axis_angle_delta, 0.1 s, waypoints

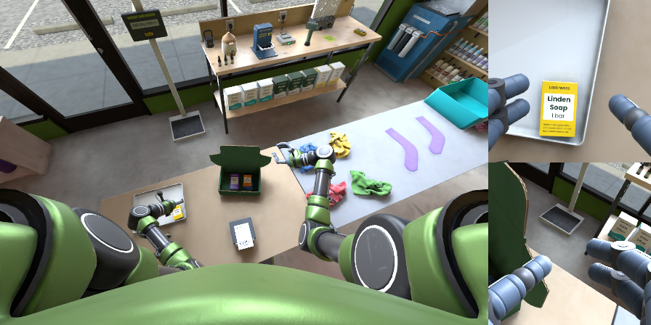R 583 -172 1084, 68 62 -39, 73 -58 35, 29, tips 0 -24 145, 12 22 146, -12 23 146. L 348 387 911, 37 14 -92, 38 -93 1, 66, tips 0 42 145, 12 -41 147, -12 -41 147. Base. Head 0 60. Camera 99 0 1805, 50 0 -87, 0 -100 0

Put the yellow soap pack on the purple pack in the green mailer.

right position: 0.0 0.0 0.0; rotation: 0.20 0.98 -0.01 0.4; gripper: 2.9; thumb: 0.0 0.0 0.0; index: 0.0 0.0 0.0; middle: 0.0 0.0 0.0
left position: -0.6 1.1 -0.1; rotation: 0.51 -0.04 0.86 1.4; gripper: 6.6; thumb: 0.0 -0.1 0.0; index: 0.0 0.0 0.0
base: 0.0 0.0 0.0
head: -0.5 -0.1
